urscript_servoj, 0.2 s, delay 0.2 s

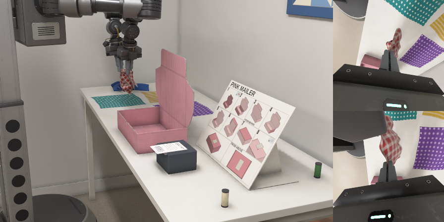R joints 89 38 -101 125 -70 -9 82, 428 -190 1006, 4 18 -98, 100 4 5, 2. L joints 89 -8 -100 94 -71 -7 104, 425 -102 1004, 5 -17 -98, 100 4 5, 2. Torso joints 855. Base. Camera -464 -1983 1412, 50 81 -29, 85 -52 1
servoj([1.5456, 0.6643, -1.7584, 2.1740, -1.2271, -0.1590, 1.4258]) # right
rq_move(250) # right
servoj([1.5489, -0.1449, -1.7471, 1.6461, -1.2410, -0.1240, 1.8150]) # left
rq_move(249) # left
set_torso([0.855])
set_base([0.000, 0.000, 0.0000])

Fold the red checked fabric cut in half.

servoj([1.5439, 0.6628, -1.7603, 2.1723, -1.2290, -0.1600, 1.4254]) # right
rq_move(247) # right
servoj([1.5483, -0.1419, -1.7470, 1.6501, -1.2415, -0.1252, 1.8158]) # left
rq_move(173) # left
set_base([0.000, 0.000, -0.0003])
